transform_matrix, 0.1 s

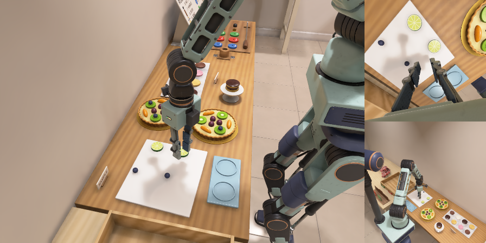R 459 225 82, -1 -1 -100, -49 -87 1, 30. Base. Camera 336 775 678, 16 -74 -65, -97 -22 1
matrix: 0.871 -0.492 -0.008 0.459 -0.492 -0.871 -0.008 0.225 -0.003 0.011 -1.000 0.082; gripper: 0.030
base: 0.000 0.000 0.000

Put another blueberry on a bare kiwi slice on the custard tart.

matrix: 0.871 -0.492 -0.003 0.479 -0.492 -0.871 -0.004 0.260 -0.001 0.004 -1.000 0.073
